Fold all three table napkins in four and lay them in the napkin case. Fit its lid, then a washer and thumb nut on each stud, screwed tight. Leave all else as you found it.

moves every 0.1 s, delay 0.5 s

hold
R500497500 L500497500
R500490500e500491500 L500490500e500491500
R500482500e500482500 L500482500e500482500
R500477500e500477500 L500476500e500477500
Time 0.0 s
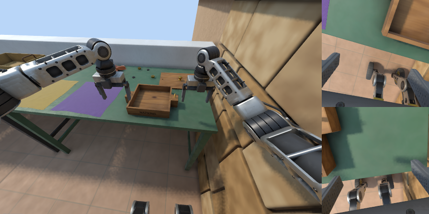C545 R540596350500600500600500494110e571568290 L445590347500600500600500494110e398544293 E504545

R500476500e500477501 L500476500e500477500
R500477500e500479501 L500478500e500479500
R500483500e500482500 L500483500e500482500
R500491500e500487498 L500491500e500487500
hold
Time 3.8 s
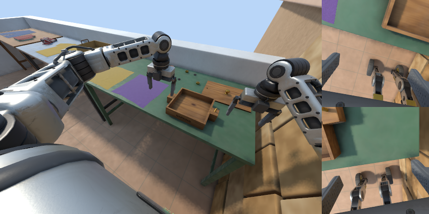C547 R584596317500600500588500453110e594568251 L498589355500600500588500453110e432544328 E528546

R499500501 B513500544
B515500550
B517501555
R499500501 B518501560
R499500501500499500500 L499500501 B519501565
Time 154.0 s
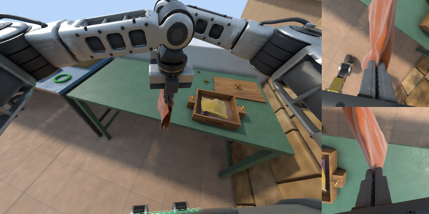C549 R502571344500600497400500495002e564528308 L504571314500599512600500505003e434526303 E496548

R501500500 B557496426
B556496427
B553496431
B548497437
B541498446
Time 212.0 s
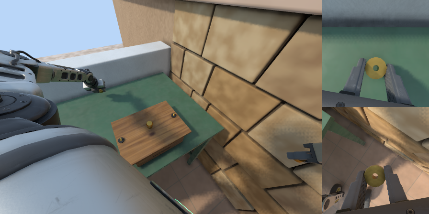C549 R609599275507595530597500476029e618544187 L396627399488587548597500524031e398540311 E534548

L557485490500511500500
L558488485500512499500
L559490482500512499500
L559490481500512500500e510498511
L559490480500512500500e514496513
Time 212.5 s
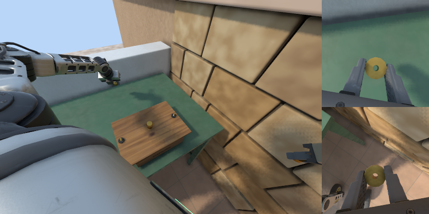C549 R609599275507595530597500476029e617544188 L426614401497587549600500506031e400538314 E534548

L559490480500512500500
L559491479500512500500
L559491480500512500500
L555491481500511500500
L548492483500510499500
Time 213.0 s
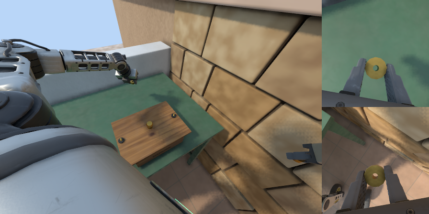C549 R609599275507595530597500476029e618544188 L455608393507587549599500486031e404537317 E535548

L534495488499507499500e518498510
L521497493499504500500e513496507
L510498497500502500500
hold
hold
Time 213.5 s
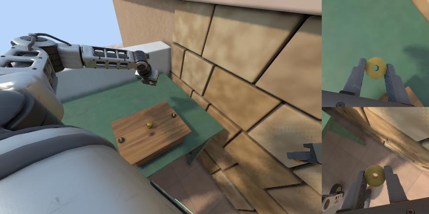C549 R609599275507595530597500476029e617544187 L490602381518587547593500463031e417537326 E534548

L499499500
B500500501
B498500507
B496500518
B493500530
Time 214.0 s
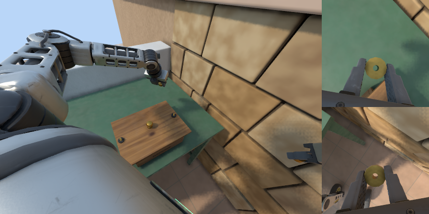C549 R609599275507595530597500476029e618544188 L498601378521587545591500458031e421536328 E534548

R499499501 L498500500 B490500542
B487499553
B486499562
L499499500 B484499568
R500500501 B483499572
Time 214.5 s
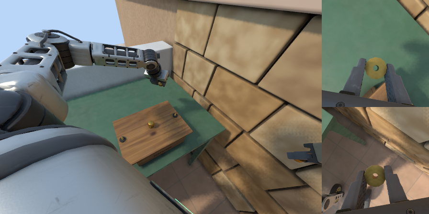C549 R609599275507595530597500476029e618544189 L498601378521587545591500458031e419536327 E534548

B483499574
B483499575
L500500500 B483499573
B484499568
B486499561
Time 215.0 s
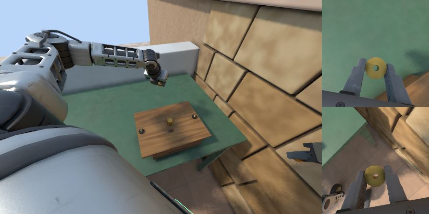C549 R609599275507595530597500476029e618544191 L497601378521587545591500458031e417536325 E534548

R500500499 B488499553
L502500500 B490499543
B493500531
R501500499 B496500519
L501500500
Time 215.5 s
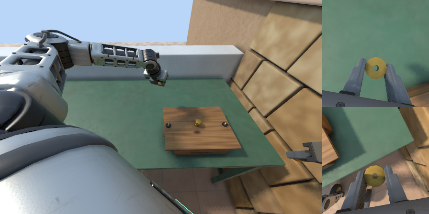C549 R609598276507595530597500476029e618544190 L497601378521587545591499458031e418536326 E535548

R501500499 L502500500
hold
hold
hold
E497500
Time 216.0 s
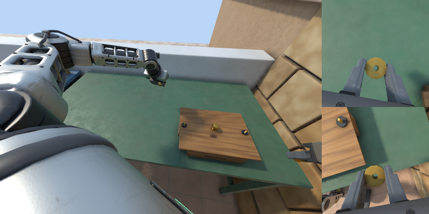C549 R609599275507595530597500476029e618544188 L498601378521587545591499458031e421536328 E535548

E479500
E451500
E427500
E421500
E439500
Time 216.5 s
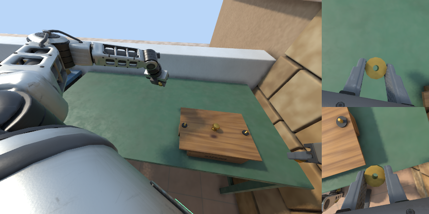C549 R609599275507595530597500476029e618544187 L498601378521587545591500458031e421536328 E534548

hold
hold
hold
hold
hold
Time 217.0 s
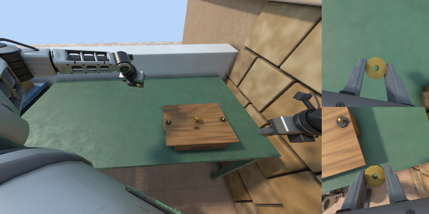C549 R590599305498595531600500505029e624544224 L454601372507587549599500486031e395536302 E518548

hold
L501500499
R498501502500499500500 L505501496500502500500
R496502506500497500500 L511502491500505500500
R492504512500495500500 L521504484500508500500
R489507517500493500500 L530506476500512500500
R484510523500489500500 L538508469500516500500
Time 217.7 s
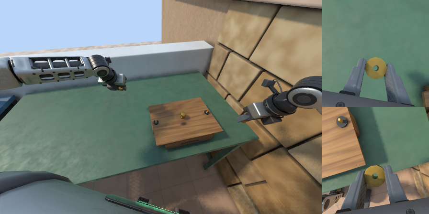C549 R583599313496595531599500514029e624544235 L442601368503587549600500494031e389536293 E513548

R481511529500487500500 L543508466500518500500
R479512532500486500500 L545509464500518500500e510502510
R478512532501485500500 L545509463500518500500
R478511531501486500500 L545509463500518500500
R479511530501487500500 L543509464500518500500
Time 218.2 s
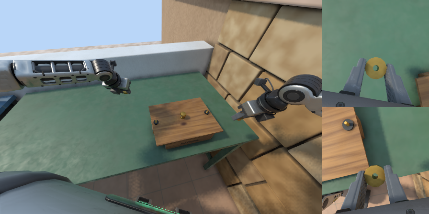C549 R579601319493595530597500523029e621546243 L453603359510587549598500479031e390537294 E513548

R483510525500488500500 L539508468500516499500
R487507519500491500500 L534507472500514499500e519504513
R491504513501494500500 L525504479500510500500e514503510
R494503508501496500500 L515502487500506500500e509502506
L506502494
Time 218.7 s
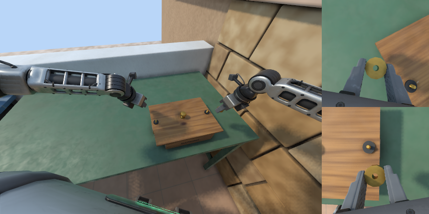C549 R567607336485595527588500548029e610551260 L478607339526587543585500447031e397540300 E513548

L501500499500501500500
hold
hold
hold
hold
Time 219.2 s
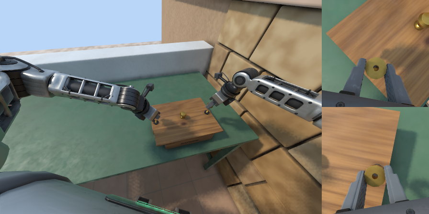C549 R562611344481595525580500559029e605553266 L491611328534587537573500432031e403542305 E513548

hold
L500500501
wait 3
R501505499 L500505499
R501510498 L500511497
R501513497 L500514498
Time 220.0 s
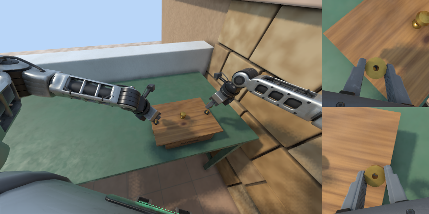C549 R562611344481595525580500560029e605553266 L492611328534587536573500431031e404542305 E513548

R501513497 L500513499
R501511499 L500511499
R501507500 L500508499
R500504500 L500505500
R500503500 L500504500
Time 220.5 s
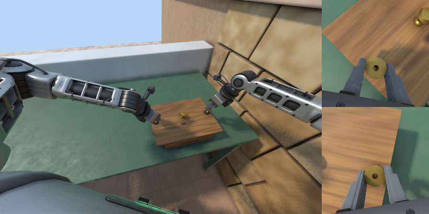C549 R562615344481595525580500560029e605555266 L492615327534587536573500431031e404544305 E513548

hold
hold
hold
L500497500
L500489501
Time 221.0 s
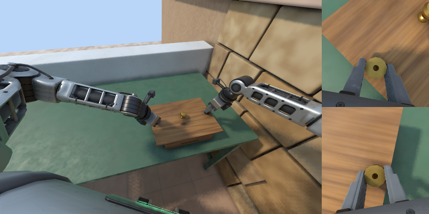C549 R563618343481595525580500559029e604556266 L492618327534586537573500431031e405547305 E513548

R500500500 L500482502
L500481502
L500488502
L500496501
hold
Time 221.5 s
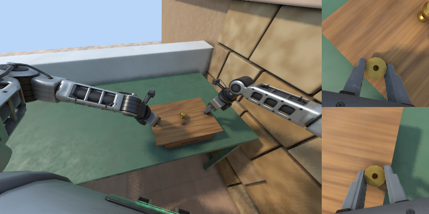C549 R562619343481595525580500560029e604556265 L492616327534587536573500431031e404545305 E513548

hold
L500505499
L500511498e502503501
L500514498
L500513499
L499511499
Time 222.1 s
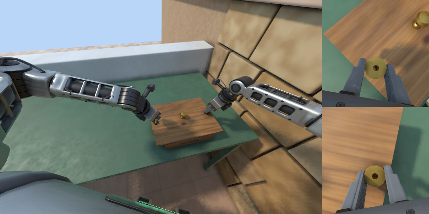C549 R563619343481595525580500560029e604556265 L492611328534587536573500431031e404543305 E513548

L499507499
L500505500
L500503500
L500501500
hold
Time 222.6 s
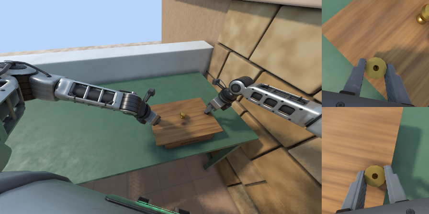C549 R562619343481595525580500560029e604556265 L492617327534587536573500431031e405546305 E513548

hold
R500501500 L500502500
R500503500 L500503500
R500505500 L500504500
R500504500 L500504500
hold
R500501500
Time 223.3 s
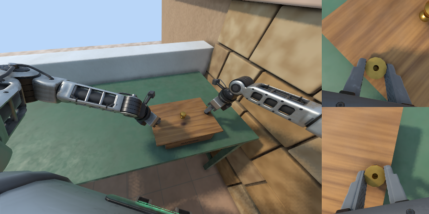C549 R563619343481595525580500560029e604556265 L492619327534587536573500431031e405547305 E513548

hold
hold
R500501500500500500517 L500502500499500501515
R500501500499500499500e499496503 L500502500498500502500
R500501500496500497500 L500502500492500507500
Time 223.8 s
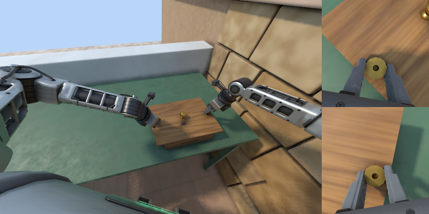C549 R562620343481595525580500560029e604557265 L492620327534586537573500431031e405548305 E513548

R500500500492500494500 L499501500486500513500
R500501500488500491500 L499500500481500518500
R500500500485500489500 L499500499479500520500
R500499499487500491500 L500498498483500516500
R500499499492500494500 L500498497488500511500
R501499499497500496500
hold
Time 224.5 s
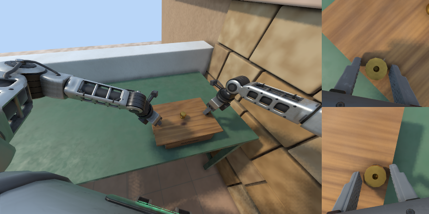C549 R563621343486597519580500560046e602555269 L491621327525593526573500431046e410545308 E513548

R500500500500500500500 L499501500500500500500
hold
R500501500500500500492 L500500500500500500492
L500500500
R499500500
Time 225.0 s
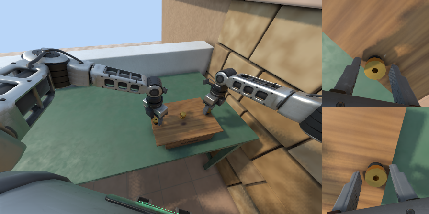C549 R563620343500600500580500560046e592553277 L491620326500600500573500431046e424541314 E513548

hold
R500500500500496500500 L500500500500497500500
R500500500500478500500 L500500500500482500500e500498500
R500500500500459500500 L500500500500467500500
R500500500500450500500 L500500501500460500500
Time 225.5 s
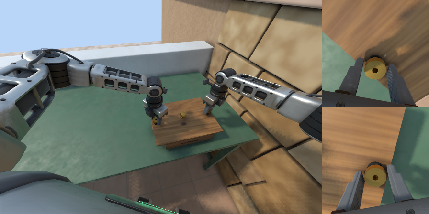C549 R563621343500600500580500559038e591553278 L491620326500600500573500431038e424541314 E513548

R500500500500448500500 L500500500500459500500e500502500
R500500500500448500500 L500500500500459500500
R500500500500448500500e500496502 L500500500500459500500
R500499500500448500500 L500500500500458500500
R500499501500448500500 L500500500500458500500e500501500
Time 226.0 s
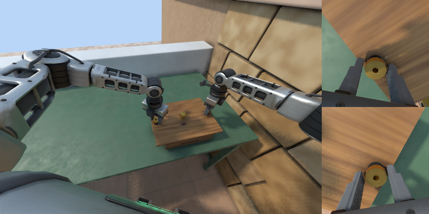C549 R563621343500600500549500587038e591553278 L491621326500600500591500459038e424543314 E513548

R500500500500448500500 L500500500500459500500
R500500500500448500500 L500500500500459500500
R500500500500448500500e501496499 L500500500500458500500
R500500500500448500500 L500500500500458500500
R500500500500448500500 L500500500500459499500
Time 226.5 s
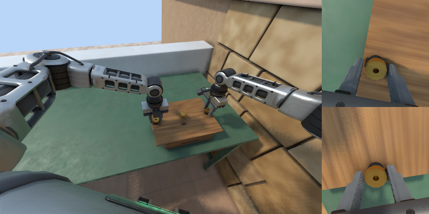C549 R563620343500600500455500589038e591551278 L491620326500600500593500536038e424543314 E513548

R500500500500452500500 L500500500500462500500e498502499
R500500500500470500500 L500500500500476500500
R500500500500489500500
L500500500500499500500
hold
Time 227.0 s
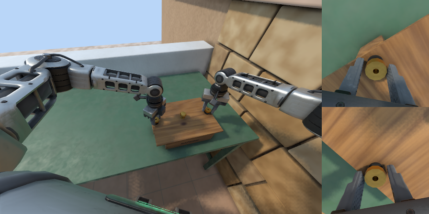C549 R563620343500600500401500511038e591550278 L491620326500600500541500591038e423546313 E513548

R500500500500501500462 L500500500500500500462
hold
R499500501500504500500 L500500500500504500500
R499500501500524500500 L500500500500525500500
R499500501501547500500e500500500 L500500500500547500500e502494502
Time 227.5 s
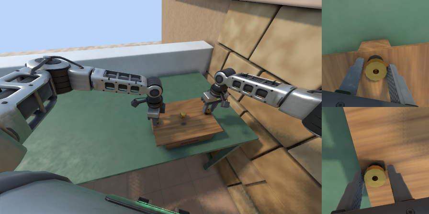C549 R563621343500600500403500475038e591550278 L491621326500600500512500599038e423546313 E513548

R499500501501558500500 L500500500500557500500
R499500501500560500500 L500500500500559500500
R499500501500560500500e500501500 L500500500500559500500e502495500
R500500501500559500500 L500500500500559500500
R500500501500559500500 L500500500500559500500
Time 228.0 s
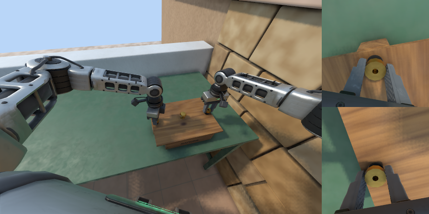C549 R563621343500600500400500500031e591550279 L491621327500600500537500593031e423545313 E513548

R500500501500559500500 L500500500500559500500e502495501
R500500501500560500500 L500500500500559500500
R500500501500560500500e500500500 L500500500500559500500
R500500500500559500500 L500500500500559500500e502496501
R500500500500559500500 L500500500500559500500
